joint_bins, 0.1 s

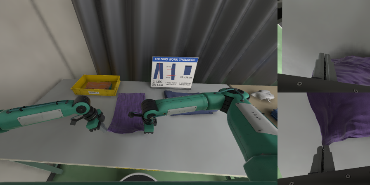R joints 78 28 -96 124 -105 87 6, 404 -49 80, 0 0 -100, 100 2 0, 2. L joints 74 63 -90 129 90 -70 -18, 402 203 93, -12 -32 -94, 98 13 -17, 2. Torso joints 633. Base. Head 0 42. Camera 138 1 630, 74 0 -67, 0 -100 0

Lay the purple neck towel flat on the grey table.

129 128 129 128 130 129 129 10 128 129 129 128 129 128 127 11 128 128 128 128 128 128
